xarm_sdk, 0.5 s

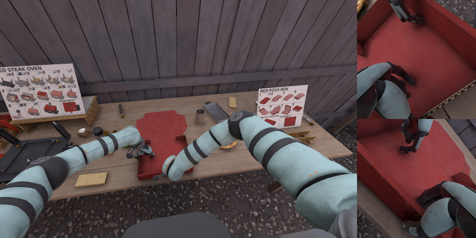R 371 -14 21, -17 0 -99, 99 2 -17, 19, tips 13 27 104, 18 58 105, 4 58 105. L 470 126 22, -6 38 -92, -15 91 38, 40, tips 12 -3 98, 13 -75 98, 5 -37 63. Base. Head -8 44. Camera 80 -12 697, 70 -10 -71, -14 -99 0
right.set_servo_cartesian([370.8, -13.8, 20.9, -170.3, 0.0, 91.2])
right.set_gripper_position(200)
right.move_thumb(13.1, 26.8, 103.7)
right.move_index(17.8, 58.4, 105.3)
right.move_middle(3.9, 58.4, 104.5)
left.set_servo_cartesian([470.2, 125.9, 21.9, 157.6, 0.1, -170.6])
left.set_gripper_position(424)
left.move_thumb(12.1, -3.3, 97.7)
left.move_index(12.7, -75.5, 98.5)
left.move_middle(5.3, -36.6, 62.6)
base.move(0.0, 0.0, 0.0)
head.move(-7.9, 44.0)

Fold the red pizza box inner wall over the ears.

right.set_servo_cartesian([374.8, -13.4, 19.0, -162.0, -0.3, 91.2])
right.set_gripper_position(55)
right.move_thumb(13.2, 26.9, 103.9)
right.move_index(18.0, 57.0, 105.1)
right.move_middle(3.9, 59.9, 104.8)
left.set_servo_cartesian([468.9, 129.5, 13.8, 156.1, 0.0, -170.6])
left.set_gripper_position(477)
left.move_thumb(12.2, -3.2, 97.7)
left.move_index(12.8, -85.4, 99.2)
left.move_middle(5.3, -35.8, 62.4)
base.move(0.1, 0.0, 0.0)
